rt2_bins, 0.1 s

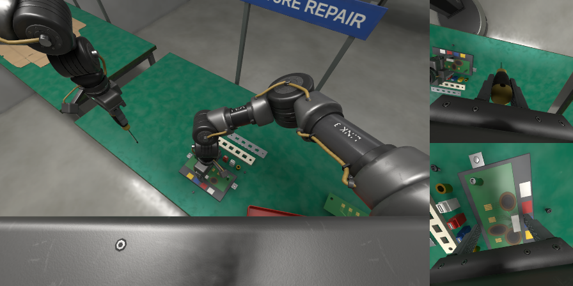R 397 26 816, 1 0 -100, -82 58 0, 92. L 471 301 1074, -1 0 -100, 60 80 0, 32. Base. Head 0 60. Camera 117 1 1529, 50 0 -87, 0 -100 0

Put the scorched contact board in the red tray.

0 128 128 128 128 128 127 90 128 128 128 128 128 128 255 128 128 128 128 128
